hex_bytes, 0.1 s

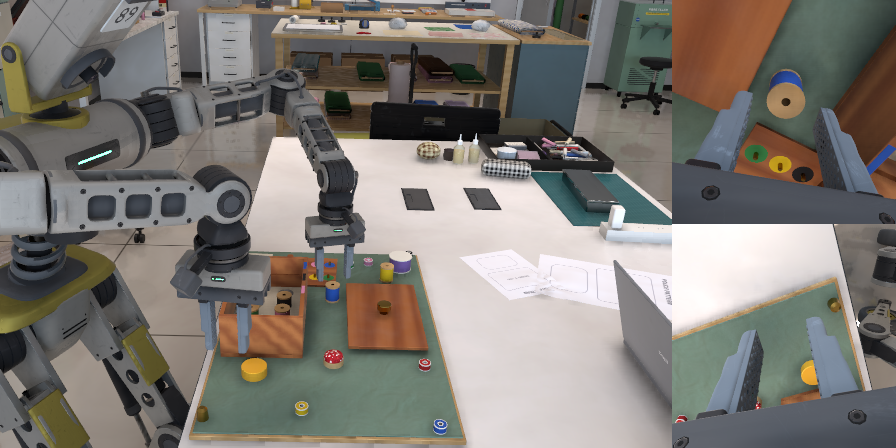R -131 490 705, 0 100 0, -99 0 13, 34. L 12 618 1137, 0 100 0, -96 0 -26, 46. Base. Camera 693, 1 41 91, 100 -3 0

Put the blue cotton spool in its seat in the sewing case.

800800800800800800B1E80980784D80080080093F800800800
